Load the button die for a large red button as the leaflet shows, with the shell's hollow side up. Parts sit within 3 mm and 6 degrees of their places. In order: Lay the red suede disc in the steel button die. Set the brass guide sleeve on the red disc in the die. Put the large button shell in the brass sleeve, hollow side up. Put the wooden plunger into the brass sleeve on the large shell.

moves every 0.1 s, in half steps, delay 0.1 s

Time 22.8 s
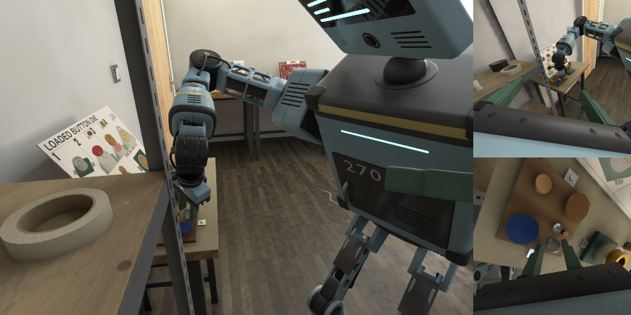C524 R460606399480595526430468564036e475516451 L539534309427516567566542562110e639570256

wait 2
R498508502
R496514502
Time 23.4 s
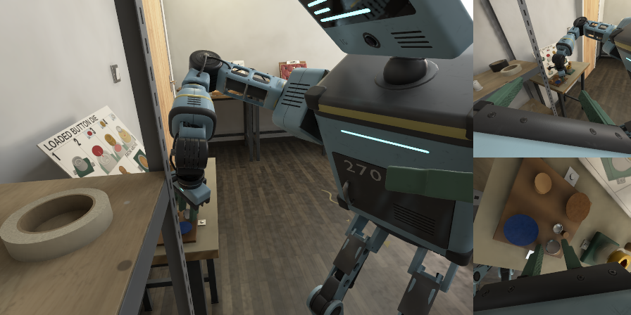C524 R460608400481595526430468564036e474516451 L539534309427516567566542562110e639570256

hold
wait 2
R498504502500500500489
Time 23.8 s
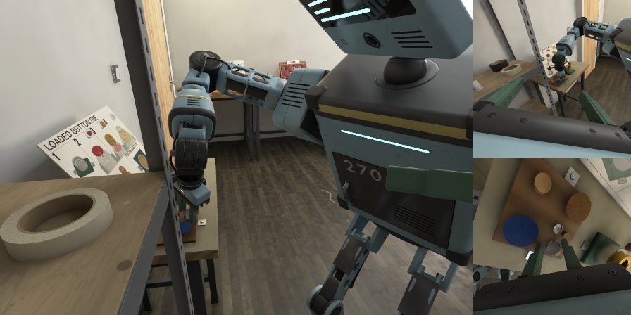C524 R460608400481595526430468564036e474516451 L539534309427516567566542562110e639570256

hold
hold
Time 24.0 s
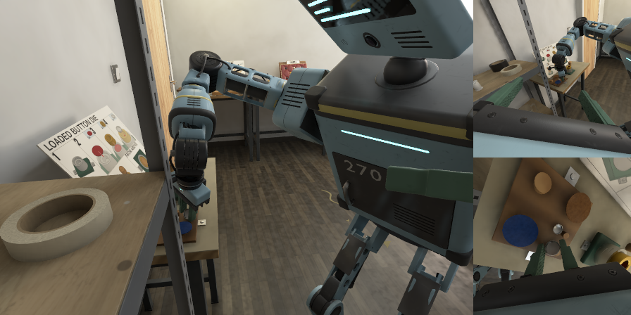C524 R459608400481595526430468564028e474517452 L539534309427516567566542562110e639570256

hold
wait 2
R500478502
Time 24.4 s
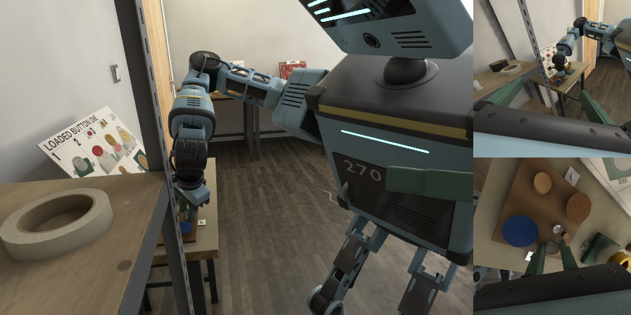C524 R459608400481595526430468564028e474516452 L539534309427516567566542562110e639570256

R499456508498502500500
R493454521488504507500
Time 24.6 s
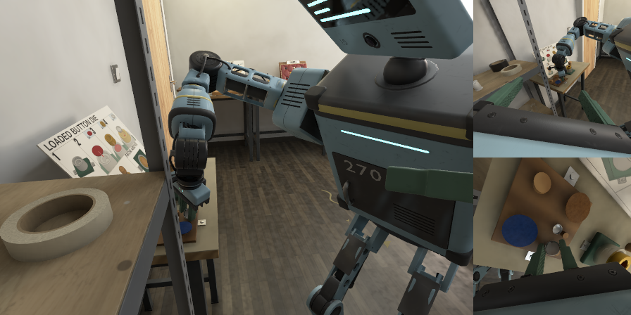C524 R459605400481595526430468564028e476515454 L539534309427516567566541562110e639570256

R488466535479508514500
R487476543471510518500e530530610
